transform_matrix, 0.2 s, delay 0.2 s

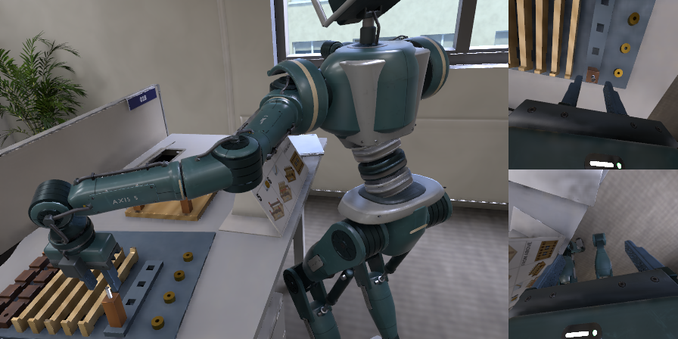R 327 -133 209, 0 0 -100, 0 -100 0, 110. L -51 736 134, 16 -13 -98, -62 -79 0, 40. Base. Camera -681 700 605, 81 -40 -43, -48 -87 -9
right matrix: 1.000 0.000 0.000 0.327 0.000 -1.000 0.000 -0.133 0.000 0.000 -1.000 0.209; gripper: 0.110
left matrix: 0.770 -0.617 0.163 -0.051 -0.603 -0.787 -0.128 0.736 0.207 0.000 -0.978 0.134; gripper: 0.040
base: 0.000 0.000 0.000

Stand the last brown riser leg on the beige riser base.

left matrix: 0.773 -0.613 0.161 -0.049 -0.600 -0.790 -0.125 0.736 0.204 0.000 -0.979 0.129
